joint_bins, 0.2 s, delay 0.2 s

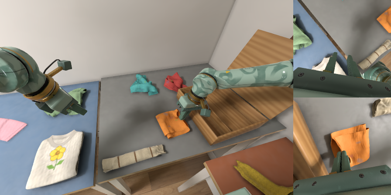R joints 112 61 -124 114 -103 66 -153, 439 -263 46, -1 22 -97, -6 97 22, 2. L joints 116 48 -102 120 113 -79 42, 481 145 184, 22 -24 -94, -78 -62 -3, 29. Torso joints 269. Base. Head -14 46. Camera 173 -20 505, 68 -17 -72, -25 -97 0

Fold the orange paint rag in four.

126 128 128 127 128 126 128 2 128 128 128 128 128 128 128 68 128 128 128 128 128 128
